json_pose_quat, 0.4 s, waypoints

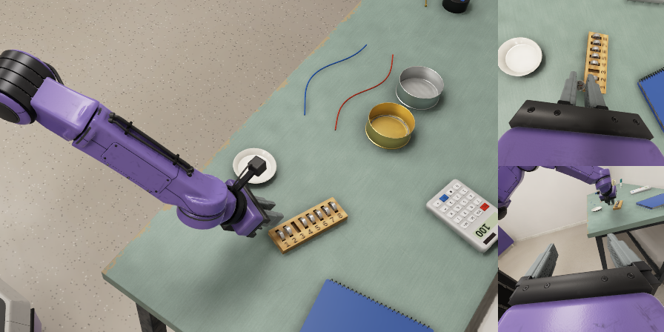R 509 -57 150, -9 99 -11, 99 8 -12, 94. L 675 517 54, 28 64 -72, 91 -41 0, 19. Camera 995 -80 1135, -31 50 -81, 81 58 4
{"right": {"position": [0.509, -0.057, 0.150], "rotation": [0.518, -0.536, -0.519, -0.418], "gripper": 0.094}, "left": {"position": [0.675, 0.517, 0.054], "rotation": [0.204, -0.778, -0.504, -0.315], "gripper": 0.019}}

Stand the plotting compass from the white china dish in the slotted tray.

{"left": {"position": [0.699, 0.492, 0.041], "rotation": [0.209, -0.770, -0.516, -0.311], "gripper": 0.017}}
